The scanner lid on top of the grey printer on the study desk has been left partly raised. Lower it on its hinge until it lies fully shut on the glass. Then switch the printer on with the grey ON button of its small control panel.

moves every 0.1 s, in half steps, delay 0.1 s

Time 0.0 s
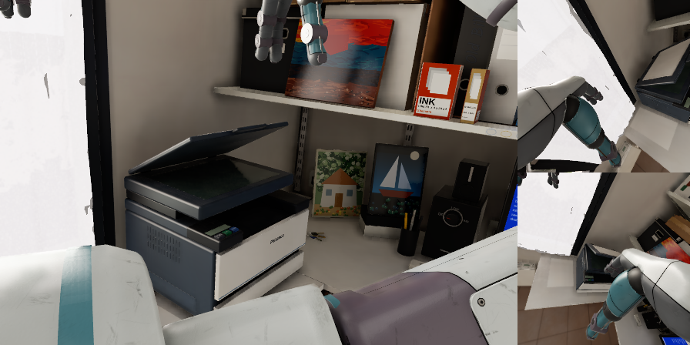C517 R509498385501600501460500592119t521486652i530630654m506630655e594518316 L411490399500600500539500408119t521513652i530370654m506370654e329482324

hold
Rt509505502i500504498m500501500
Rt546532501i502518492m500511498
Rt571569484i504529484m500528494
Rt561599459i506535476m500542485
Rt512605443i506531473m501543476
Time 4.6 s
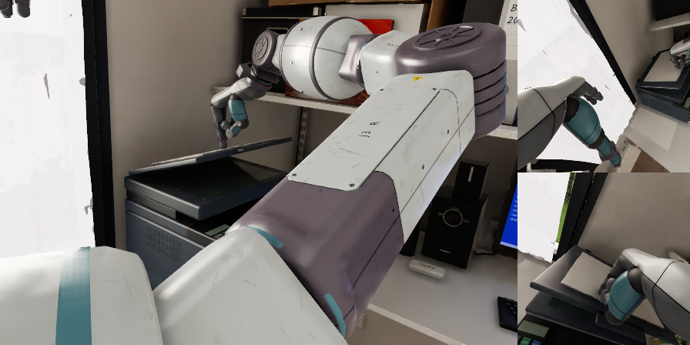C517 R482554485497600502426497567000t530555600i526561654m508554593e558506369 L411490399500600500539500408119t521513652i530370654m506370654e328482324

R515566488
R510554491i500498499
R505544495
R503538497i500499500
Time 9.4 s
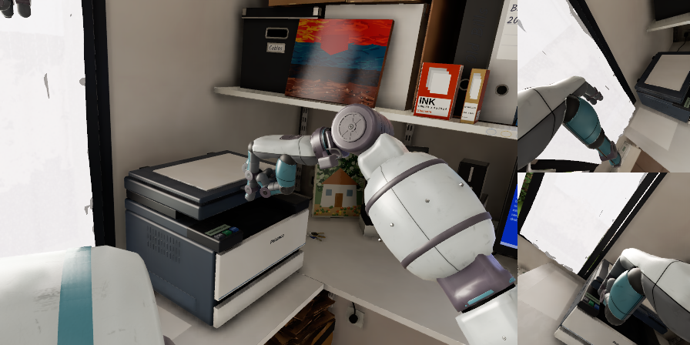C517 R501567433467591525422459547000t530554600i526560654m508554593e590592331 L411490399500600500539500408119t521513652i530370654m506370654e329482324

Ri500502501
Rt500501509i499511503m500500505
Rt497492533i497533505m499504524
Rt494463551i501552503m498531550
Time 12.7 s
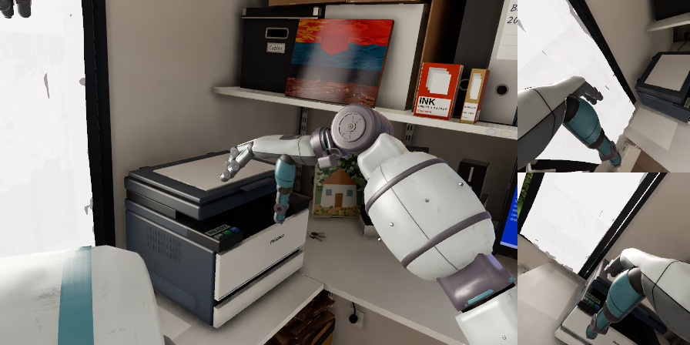C517 R501567433468591525422459547119t522487652i530628654m506630654e590591331 L411490399500600500539500408119t521513652i530370654m506370654e329482324

done
